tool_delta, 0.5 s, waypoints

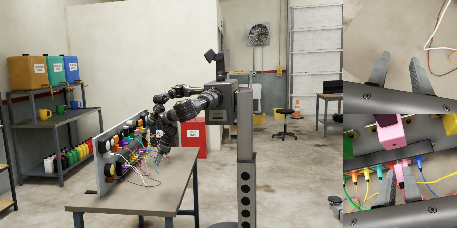R -232 527 2286, -57 81 12, 20 0 98, 14. L -116 581 1686, -42 91 -9, -20 0 98, 33. Base. Camera 1584, -1 17 98, 100 5 0

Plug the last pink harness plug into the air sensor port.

R511500509500501500493 L499500499500500501500 B500500500
